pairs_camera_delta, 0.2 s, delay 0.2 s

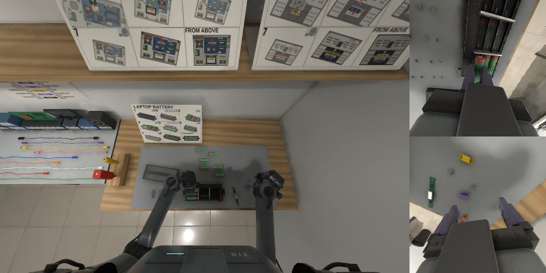R 314 272 818, 0 36 93, 70 -66 26, 94. L -75 323 832, 0 55 84, 0 84 -55, 17. Base. Head 0 69. Camera 948, 0 -36 -93

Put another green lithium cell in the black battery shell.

R: position x=+0 y=+0 z=+0 | L: position x=-1 y=+5 z=+13 grip=-17 | base forward=+0 left=+0 turn_left=+0.0 | head pan=-0.1 tilt=+0.0
